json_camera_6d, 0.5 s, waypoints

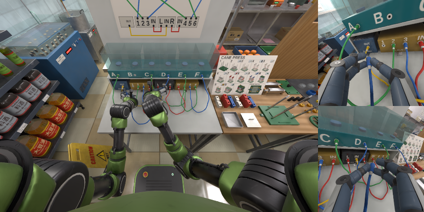R 16 -106 651, 46 -48 75, 86 3 -51, 8, tips 0 -9 146, 12 20 147, -12 11 145. L -217 -84 744, -37 -52 77, 89 4 45, 6, tips 0 6 145, 12 -19 147, -12 -15 147. Base. Head 0 55. Camera 1503, 0 -57 -82
{"right": {"position": [0.016, -0.106, 0.651], "rotation": [-0.219, -0.876, -0.429, 0.860, 0.034, -0.509], "gripper": 0.008, "thumb": [0.000, -0.009, 0.146], "index": [0.012, 0.020, 0.147], "middle": [-0.012, 0.011, 0.145]}, "left": {"position": [-0.217, -0.084, 0.744], "rotation": [0.268, -0.855, -0.443, 0.890, 0.043, 0.455], "gripper": 0.006, "thumb": [0.000, 0.006, 0.145], "index": [0.012, -0.019, 0.147], "middle": [-0.012, -0.015, 0.147]}, "base": [0.000, 0.000, 0.000], "head": [-0.002, 0.958]}

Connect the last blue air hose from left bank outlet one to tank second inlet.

{"right": {"position": [-0.142, -0.190, 0.663], "rotation": [-0.421, -0.739, -0.525, 0.907, -0.344, -0.243], "gripper": 0.000, "thumb": [0.000, 0.004, 0.140], "index": [0.012, 0.019, 0.147], "middle": [-0.012, -0.009, 0.135]}, "left": {"position": [-0.215, -0.122, 0.839], "rotation": [0.422, -0.739, -0.524, 0.906, 0.348, 0.240], "gripper": 0.000, "thumb": [0.000, -0.005, 0.140], "index": [0.012, -0.019, 0.147], "middle": [-0.013, 0.005, 0.139]}, "base": [0.000, 0.000, 0.000], "head": [-0.002, 0.958]}
